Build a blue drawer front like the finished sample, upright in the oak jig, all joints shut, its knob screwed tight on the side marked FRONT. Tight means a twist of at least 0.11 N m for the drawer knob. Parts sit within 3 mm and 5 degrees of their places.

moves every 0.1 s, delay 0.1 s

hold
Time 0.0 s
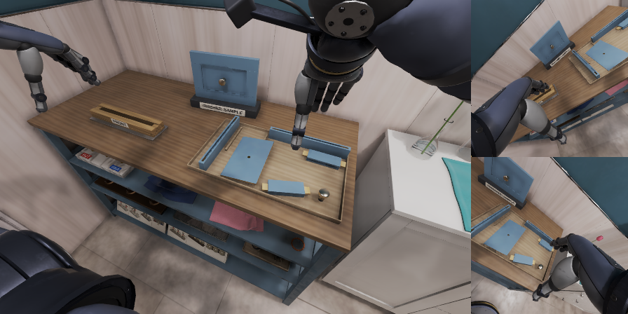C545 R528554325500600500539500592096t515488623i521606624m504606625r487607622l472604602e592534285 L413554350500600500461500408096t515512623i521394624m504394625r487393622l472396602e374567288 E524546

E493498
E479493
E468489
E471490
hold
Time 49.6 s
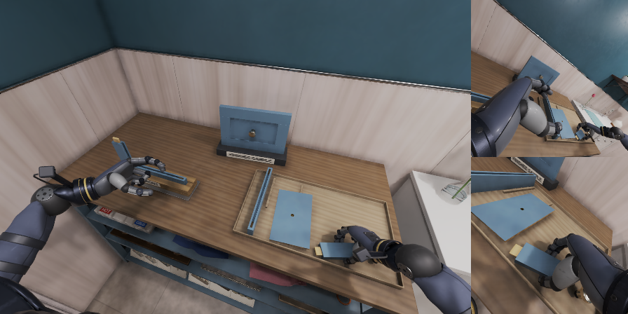C543 R581662320482598500501500600043t515517625i524575625m507576625r490540566l478539559e620606221 L446603340597519487484512402062t515492624i524415626m507415625r490460566l478461560e386611245 E516543

Rt500499500m500495500
Rt500501500i500499500m499500500
Rt501510499i499495499m499497499r500500499l501501499
R500499499t501519497i499491499m499494498r500500497l501501498
R500492500t502524495i499489498m500490497l501501497
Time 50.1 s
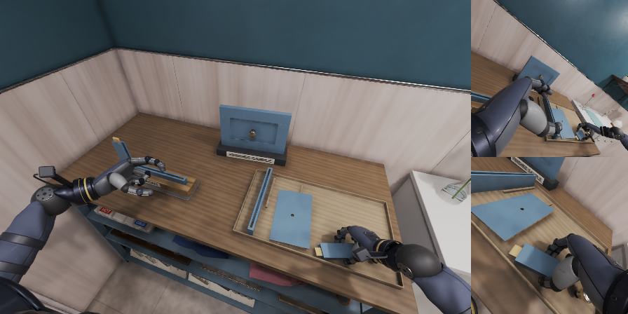C543 R581662320482598500501500600042t515516625i524574625m506573625r490540566l478539559e620606221 L446603340597519487484512402062t515492624i524415626m507415625r490460566l478461560e386611245 E516543

R500482501r500500497
R500471501i499487497m500489497r500500497l500500498
R500464500r500500497l500500498
R500459499r500500497l500500498
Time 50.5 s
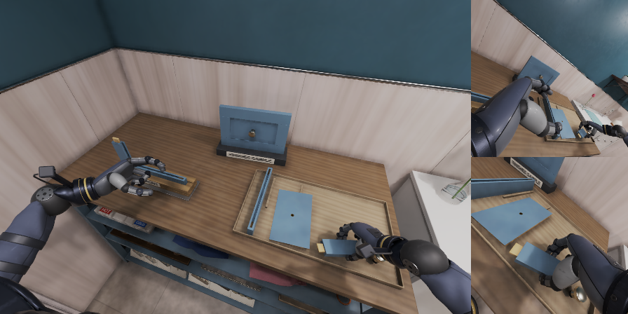C543 R581655320482598501501500600039t515519624i524573626m507573625r490540562l479540556e622604222 L446603340597519487484512402062t515492624i524415626m507415625r490460566l478461560e386611245 E516543

R500457500
R500464500t501522495r500501497l500501498
R500475500
R500487500
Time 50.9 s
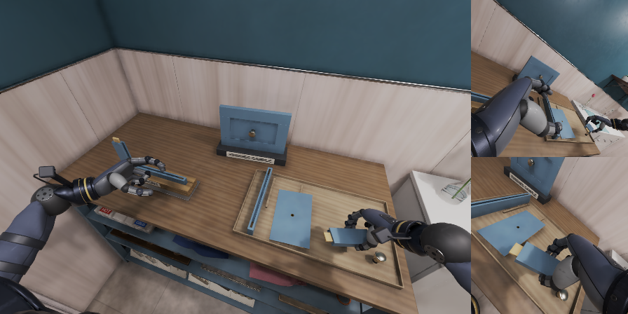C543 R581638320482598500501500600038t515519624i524572625m507572625r490540559l479540554e626598223 L446603340597519487484512402062t515492624i524415626m507415625r490460566l478461560e386611245 E516543

Rr499501498l500501498
hold
hold
Rt502522495r500502499 B500500504
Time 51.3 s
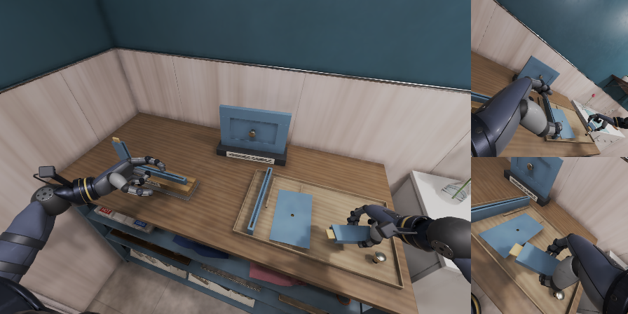C543 R581635320482598500501500600038t515519624i524572625m507572625r490542556l478542551e626597224 L446603340597519487484512402062t515492624i524415626m507415625r490460566l478461560e386611245 E516543

B500500514
B500500529
R499499501 L498500499 B500500544
R498499501 B500500556
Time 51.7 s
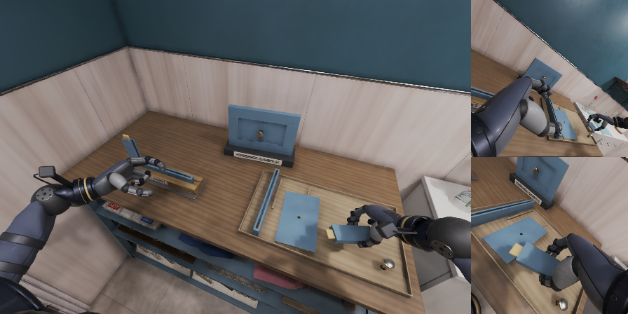C543 R581635320482598500501500600038t515519624i524572625m507572625r490543556l478542551e626597224 L446602340597519487484512402062t515492624i524415626m507415625r490460566l478461560e386611245 E516543

B500500565
R499500500 B500500570
B500500571
B500500570
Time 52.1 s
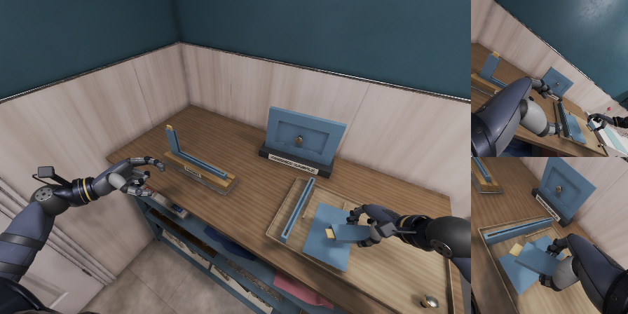C543 R581635320482598500501500600038t515519624i524572625m507572625r490543556l478542551e626597221 L446603339597519487484512402062t515492624i524415626m507415625r490460566l478461560e387611247 E516543

B500500565
B500500557
B500500546
B500500533
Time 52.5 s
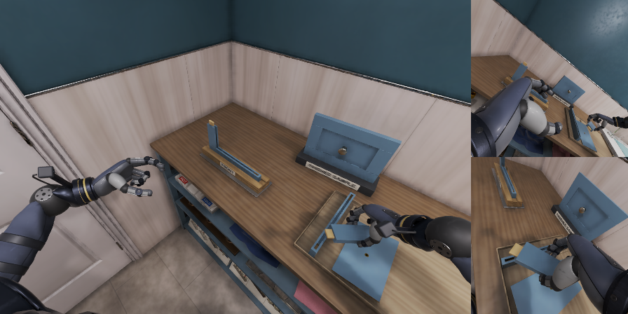C543 R581635320482598500501500600038t515519624i524572625m507572625r490543556l478542551e626597222 L446603339597519487484512402062t515492624i524415626m507415625r490460566l478461560e387611246 E516543

R501500499 B500500517
R502500499
L502499500
hold
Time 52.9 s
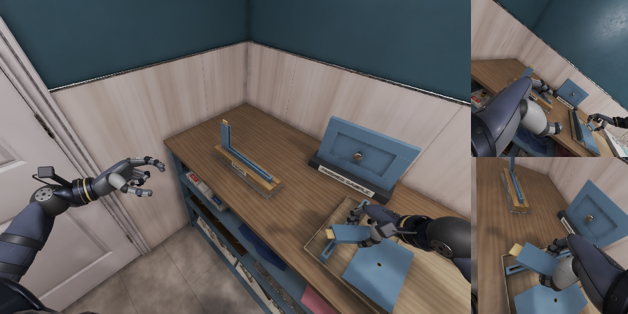C543 R581635320482598500501500600038t515519624i524572625m507572625r490543556l478542551e626597224 L446603339597519487484512402062t515492624i524415626m507415625r490460566l478461560e387611244 E516543

hold
hold
R497499502502499496500
R494498505503497492500
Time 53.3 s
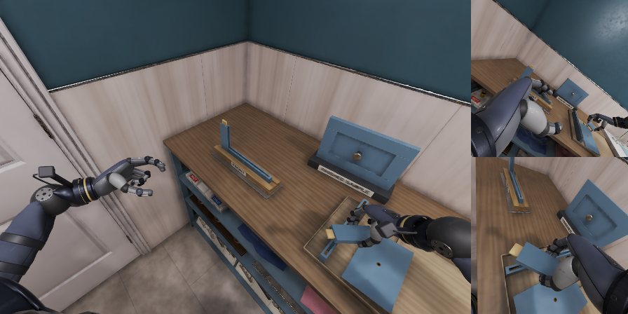C543 R581635320483599501501500600038t515519624i524572625m507572625r490543556l478542551e626597224 L446602340597519487484512402062t515492624i524415626m507415625r490460566l478461560e386611245 E516543

R490497508505496489500
R488496510506495486500
R487496510507495484500
R486496511507495484500
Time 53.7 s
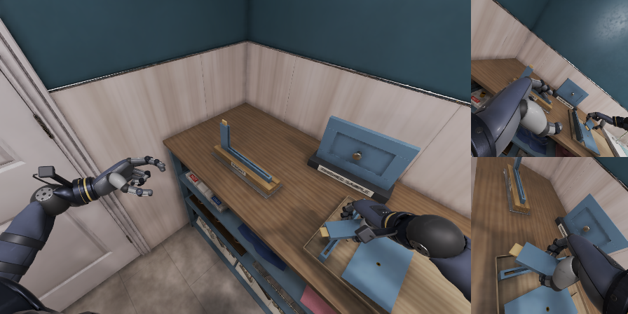C543 R578634324501600508494492599038t515519624i524572625m507572625r490543556l478542551e624600229 L446602340597519487484512402062t515492624i524415626m507415625r490460566l478461560e386611245 E516543

R486495512507494484500
R485495513506494484500
R483495515506495484500
R482495516507495484500
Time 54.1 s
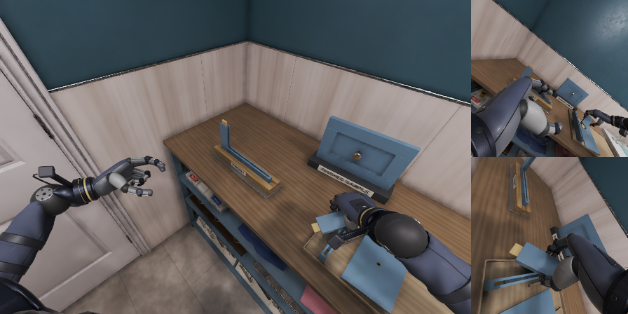C543 R572632330524595519483485597038t515519624i524572625m507572625r490543556l478542551e619605237 L446602340597519487484512402062t515492624i524415626m507415625r490460566l478461560e386611245 E516543

R480494518507495484500t503523495
R479494519506495484500
R478495521506495484500
R477494522506494484500
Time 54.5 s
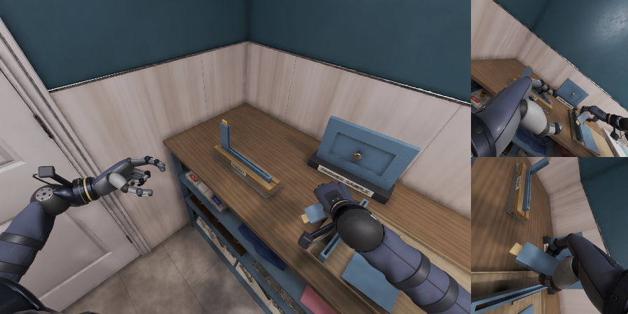C543 R564629339544585530471481594038t515519624i524572625m507572625r490543556l478542551e611610248 L446602340597519487484512402062t515492624i524415626m507415625r490460566l478461560e386611245 E516543

R476494523506494484500
R476494524506495484500
R475495525506495484500e479498528
R474494526506494484500
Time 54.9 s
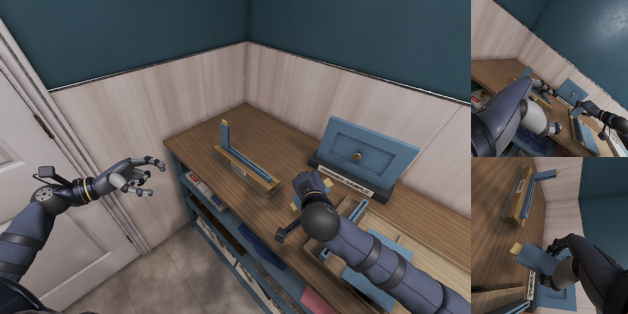C543 R554626349560569542459481589038t516519624i524572625m507572625r490543556l478542551e601612260 L446602340597519487484512402062t515492624i524415626m507415625r490460566l478461560e386611245 E516543

R474494527506494484500
R473494527506494484500
R473494528506494484500
R472494528506494484500
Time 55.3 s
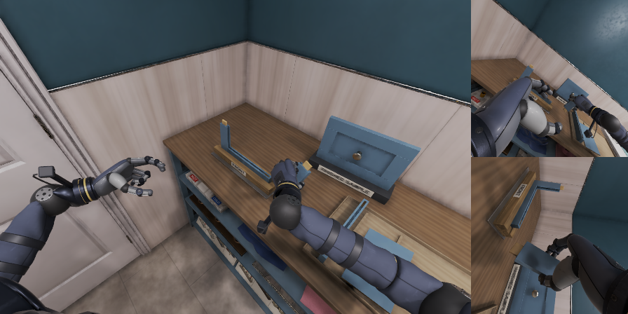C543 R543622362570548552448485584038t516519624i524572625m507572625r490543556l478542551e590610272 L446602340597519487484512402062t515492624i524415626m507415625r490460566l478461560e386611245 E516543

R472494529505494484500e474489524
R472495530505494484500e474487523
R472495530506494484500e473488521
R474498529505494485500e473489518
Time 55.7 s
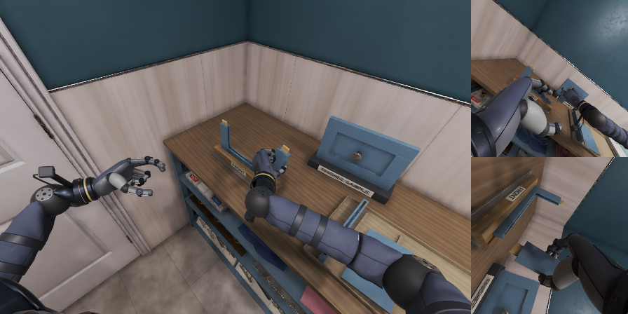C543 R531619375575525561438493578038t516519624i524572625m507572625r490543556l478542551e579606282 L446602340597519487484512402062t515492624i524415626m507415625r490460566l478461560e386611245 E516543

R484509525504495489500
R495521521503497493500
R503526514501498497500t501523494
R506523507
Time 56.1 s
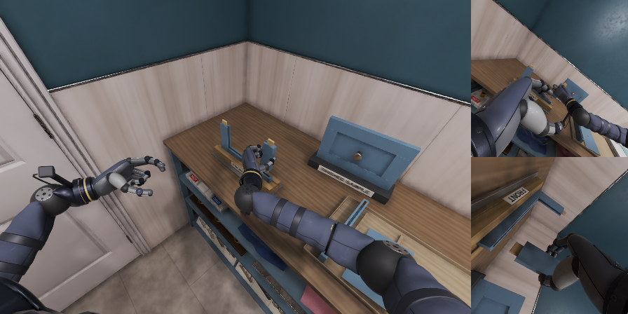C543 R525623386574509566433499575038t516519624i524572625m507572625r490543556l478542551e568603287 L446602340597519487484512402062t515492624i524415626m507415625r490460566l478461560e386611245 E516543

R506514502
R503505500
hold
R500500500
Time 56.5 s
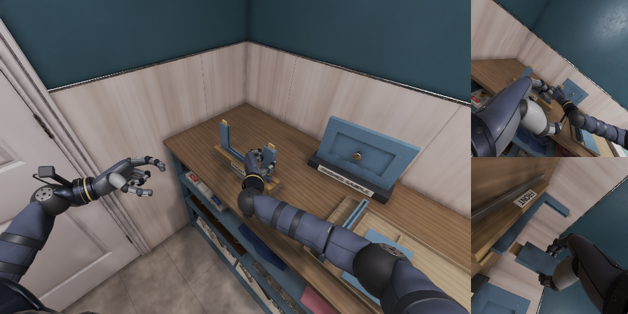C543 R527628387574510567433498574038t515519624i524572625m507572625r490543556l478542551e567604286 L446602340597519487484512402062t515492624i524415626m507415625r490460566l478461560e386611245 E516543

R500500500
R500503500499499499500
R499506500499499498500
R500507499499499499500t500522495
R501506497
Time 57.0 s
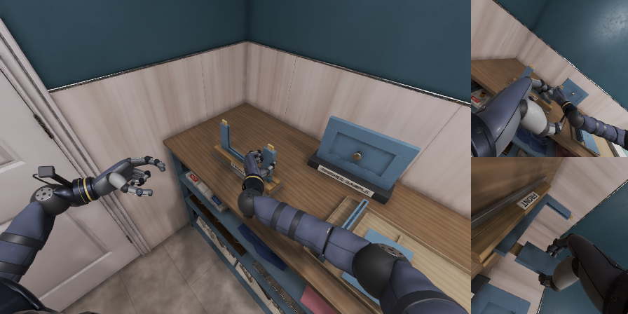C543 R526630387573509568432500573038t515519624i524572625m507572625r490543556l478542551e567604286 L446602340597519487484512402062t515492624i524415626m507415625r490460566l478461560e386611245 E516543

R503504496
R503503496
R502505498
R501507500
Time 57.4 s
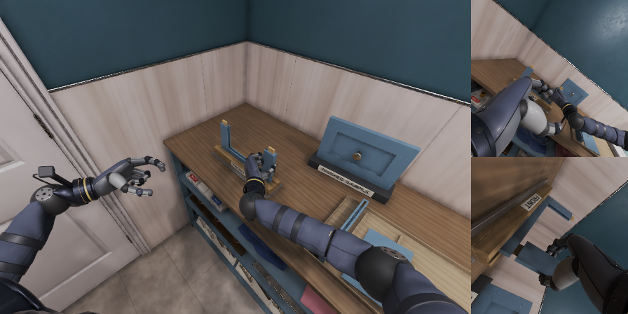C543 R527632386572510568431500573038t515519624i524572625m507572625r490543556l478542551e568605285 L446602340597519487484512402062t515492624i524415626m507415625r490460566l478461560e386611245 E516543

R499507501
R499506501
hold
R500502500
